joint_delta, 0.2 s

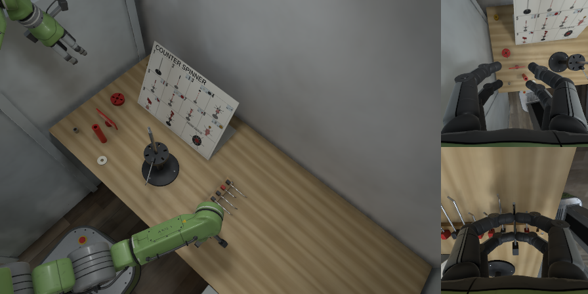R joints 33 -4 50 47 144 115 -64, 451 -429 887, 1 5 -100, -99 13 0, 0, tips 18 -7 130, 18 8 131, -18 8 131, -18 -7 131. L joints 0 13 82 36 128 144 -159, 624 177 1236, 33 -8 -94, -26 -97 0, 44, tips 18 30 147, 18 -30 146, -18 -30 146, -18 30 146. Torso joints 832. Base. Camera 299 -499 1938, 40 17 -90, 54 -84 8

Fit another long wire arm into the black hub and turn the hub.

R482477524523498523507501t500506496i500487491m500488492r500513491 L500499501500500500500501t500500499i500500500m500500500r500500500 B500500500
